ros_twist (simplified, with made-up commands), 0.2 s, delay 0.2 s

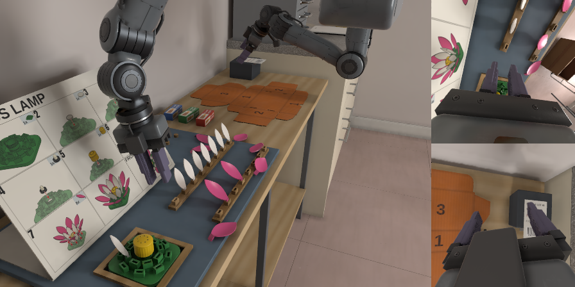R 494 -309 133, 60 -11 -79, 27 -90 33, 94. L 252 614 108, -22 -11 -97, -93 -29 24, 23. Base. Camera -158 1121 512, 43 -78 -46, -88 -48 0

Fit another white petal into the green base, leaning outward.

right_twist: {linear: {x: 0.000, y: 0.000, z: 0.000}, angular: {x: 0.00, y: 0.00, z: 0.00}}
right_gripper: {position: 0.094}
left_twist: {linear: {x: 0.021, y: -0.133, z: -0.014}, angular: {x: 0.08, y: -0.01, z: -0.34}}
left_gripper: {position: 0.023}
cmd_vel: {linear: {x: 0.000, y: 0.000}, angular: {z: 0.00}}
